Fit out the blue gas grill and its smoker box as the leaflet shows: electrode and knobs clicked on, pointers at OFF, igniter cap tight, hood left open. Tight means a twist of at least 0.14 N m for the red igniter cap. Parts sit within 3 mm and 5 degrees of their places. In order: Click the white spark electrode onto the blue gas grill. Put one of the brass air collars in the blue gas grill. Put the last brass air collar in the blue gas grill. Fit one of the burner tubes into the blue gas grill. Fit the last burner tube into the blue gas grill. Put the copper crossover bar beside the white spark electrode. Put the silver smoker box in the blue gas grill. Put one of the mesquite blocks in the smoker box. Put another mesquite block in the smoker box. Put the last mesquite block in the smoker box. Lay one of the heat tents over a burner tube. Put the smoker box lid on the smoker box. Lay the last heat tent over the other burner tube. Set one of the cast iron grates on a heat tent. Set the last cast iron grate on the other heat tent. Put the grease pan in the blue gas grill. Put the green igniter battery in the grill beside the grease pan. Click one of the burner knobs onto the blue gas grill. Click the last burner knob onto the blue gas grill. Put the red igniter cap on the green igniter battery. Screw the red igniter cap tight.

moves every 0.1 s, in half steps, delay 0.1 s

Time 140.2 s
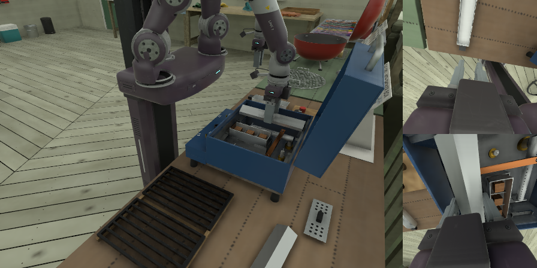C534 R563611437501600498447499415058e519500438 L568599544500600500448500415028e535482528

R500526502510500492500
R500522500508500492500
R498514498
R496508500502500498500
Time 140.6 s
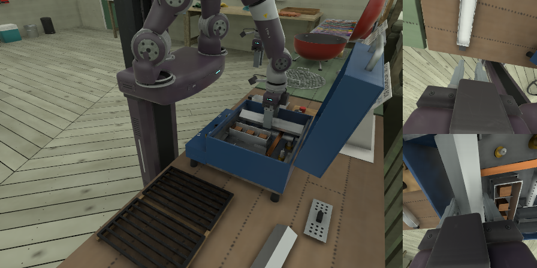C534 R563617437506600505448507415058e521502436 L568599544500600500448500415028e535482528

R498504500
R498502498
R496500496
R494500492
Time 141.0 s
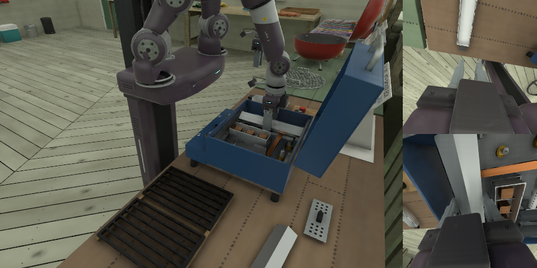C534 R563618437506600506448508415058e521504435 L568599544500600500448500415028e535482528

R494502494496500502500
R496502496492500504500
R496500500490500506500 L498498500
R496500500490500506500
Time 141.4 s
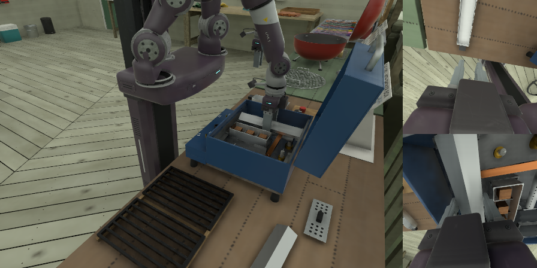C534 R563619436505600503448505415058e522504436 L568599544500600500448500415028e535482528

R498502500
R500502500
R500502500
R500504500
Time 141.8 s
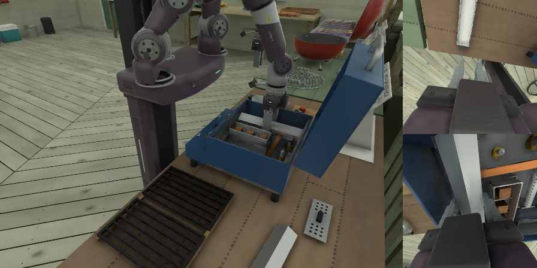C534 R562620436502600499448500415058e523505437 L568599544500600500448500415028e535482528

R500504502498500500500
R498504500
hold
hold
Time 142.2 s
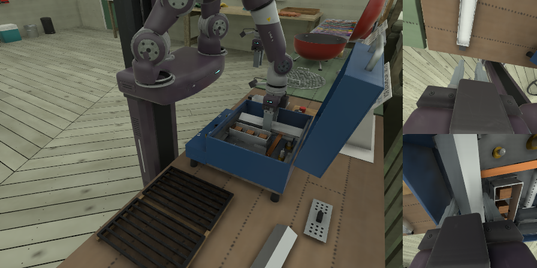C534 R563620437502600499448500415058e523505438 L568599544500600500448500415028e535482528

hold
R498498500
R498490500
R498484500
R498482500
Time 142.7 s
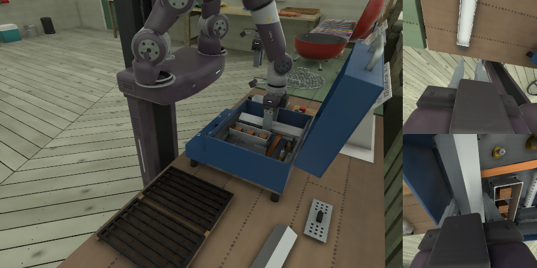C534 R563619437502600498448499415058e523505438 L568599544500600500448500415028e535482528

hold
hold
R498496498
hold
hold
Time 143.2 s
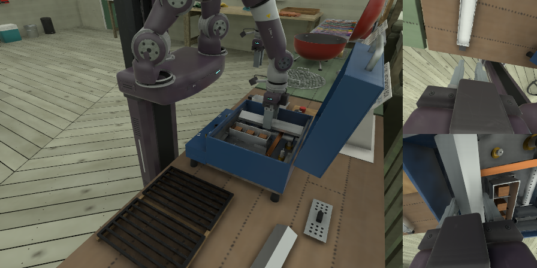C534 R563617437502600498448499415058e522503438 L568599544500600500448500415028e535482528

hold
R498498502504500498500
R500498502510500494500
R500498500512500492500
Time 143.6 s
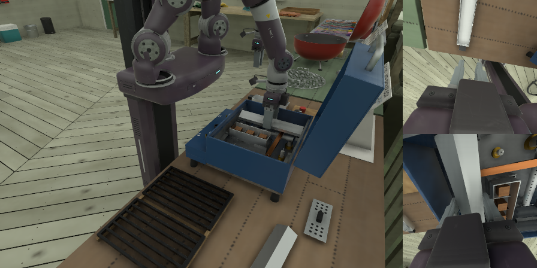C534 R563617437503600500448501415058e522503438 L568599544500600500448500415028e535482528

R500500500510500494500
R498502500
R498502500502500498500
R498502500
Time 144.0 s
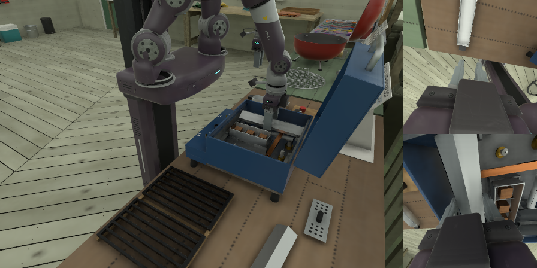C534 R563618437506600506448508415058e521503435 L568599544500600500448500415028e535482528

R496504500
R494502496
R492500492
R492500492496500502500
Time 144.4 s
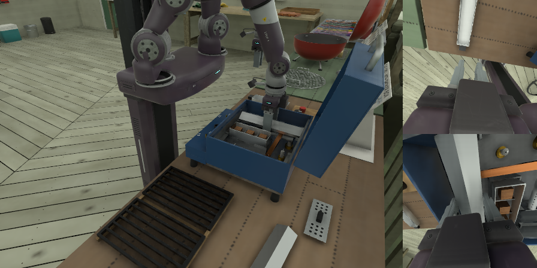C534 R563618437507600506448509415058e521504435 L568599544500600500448500415028e535482528

R494500496492500506500
R496500498490500508500
R496502498490500506500
R498502500
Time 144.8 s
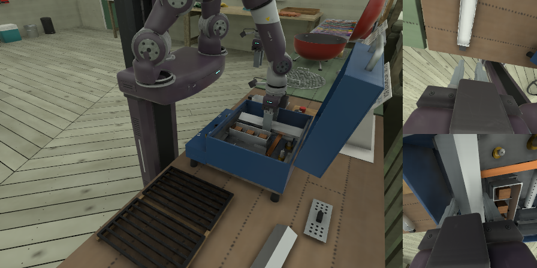C534 R563619436502600500448501415058e522504436 L568599544500600500448500415028e535482528

R498502500
R500502500500500500500
R500504502
hold
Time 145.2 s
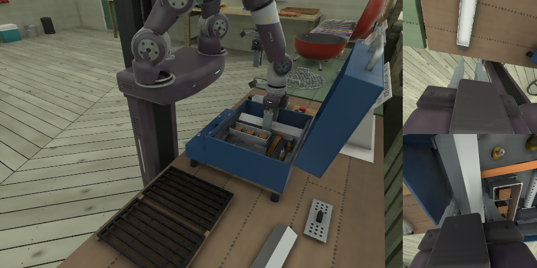C534 R563620436502600499448500415058e523505437 L568599544500600500448500415028e535482528

hold
hold
R498504500500500500510
hold
hold
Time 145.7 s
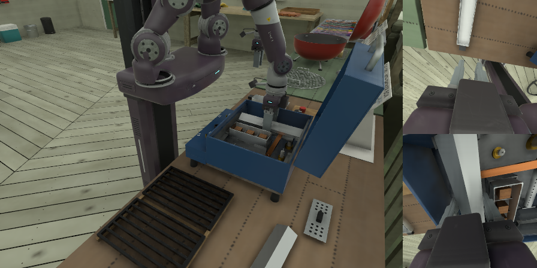C534 R563620436502600499448500415060e523505437 L568599544500600500448500415028e535482528

hold
hold
hold
R498488500
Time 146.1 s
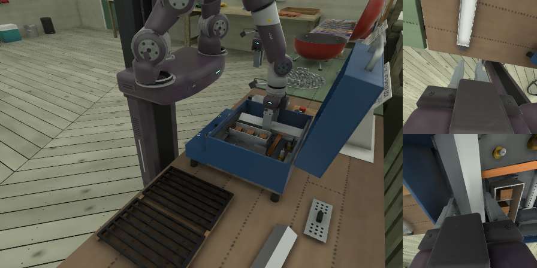C534 R563620437502600499448500415068e523506437 L568599544500600500448500415028e535482528

R498478500
R498466500
R494456496500498500500
R477450475498486498500
